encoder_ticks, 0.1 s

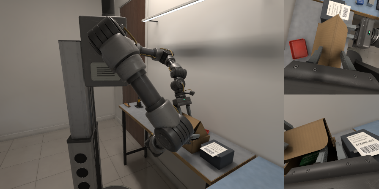R joints 38 19 -121 85 77 -34 -133, 505 -78 107, 93 31 -20, 31 -95 -6, 26. L joints 81 19 -114 103 -38 -19 -83, 487 25 168, 17 -41 -90, -93 -38 0, 58. Torso joints 888. Base. Camera 129 -795 543, 10 96 -26, 99 -10 1
2475,2268,669,3013,2921,1657,537,26,2974,2260,746,3220,1611,1829,1109,58,888,0,0,2048

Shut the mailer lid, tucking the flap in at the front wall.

2389,2312,733,3085,2946,1735,438,26,2973,2258,745,3217,1611,1828,1108,57,888,0,0,2048
